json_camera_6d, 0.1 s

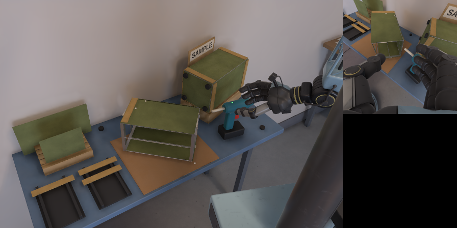R 271 -39 1147, -78 12 62, 42 -63 65, 68, tips 0 -47 176, 30 45 179, 0 44 178, -30 45 179. Base. Camera 986, 3 -76 -65
{"arm": {"position": [0.271, -0.039, 1.147], "rotation": [-0.463, -0.771, -0.438, 0.423, -0.626, 0.655], "gripper": 0.068, "thumb": [0.000, -0.047, 0.176], "index": [0.030, 0.045, 0.179], "middle": [0.000, 0.044, 0.178], "ring": [-0.030, 0.045, 0.179]}, "base": [0.000, 0.000, 0.000]}

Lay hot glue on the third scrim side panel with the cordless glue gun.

{"arm": {"position": [0.284, -0.014, 1.177], "rotation": [-0.382, -0.816, -0.435, 0.525, -0.578, 0.624], "gripper": 0.069, "thumb": [0.000, -0.047, 0.176], "index": [0.030, 0.045, 0.179], "middle": [0.000, 0.045, 0.178], "ring": [-0.030, 0.045, 0.179]}, "base": [0.000, 0.000, 0.000]}
